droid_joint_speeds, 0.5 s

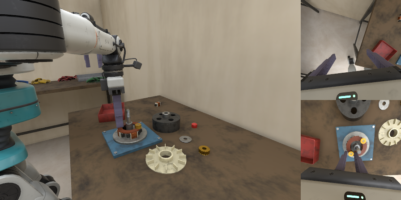R joints 84 98 -86 134 89 -88 71, 282 -389 63, 0 0 -100, -57 -82 0, 29. L joints 125 16 -113 76 125 -88 52, 500 80 239, 0 0 -100, 0 -100 0, 128. Torso joints 346. Base. Camera -35 -801 292, 74 61 -29, 63 -78 -5

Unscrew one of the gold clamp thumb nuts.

[-0.11, -0.03, 0.11, -0.02, 0.01, 0.01, 2.07, 0.78, 0.00, 0.00, 0.00, 0.00, 0.00, 0.00, 0.00, 0.00, 0.000, 0.000, 0.000, 0.000]
